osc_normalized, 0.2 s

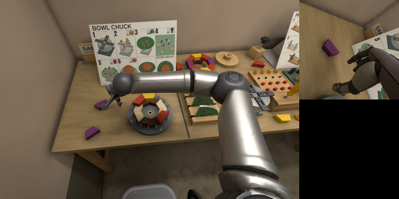R 495 105 947, -1 -1 -100, 83 56 -1, 36, tips 12 6 104, 12 72 106, 5 37 62, -8 34 55. Base. Head -6 54. Camera 124 -8 1450, 58 -6 -81, -10 -100 0

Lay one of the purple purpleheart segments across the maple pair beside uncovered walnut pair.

[0.099, 0.234, -0.100, -0.003, 0.004, -0.064, 0.11, 0.000, 0.000, 0.000, 0.000, 0.000, 0.000, 0.000, 0.000, 0.000, 0.000, 0.000, 0.000, 0.000, 0.000, 0.000, 0.000, 0.000]
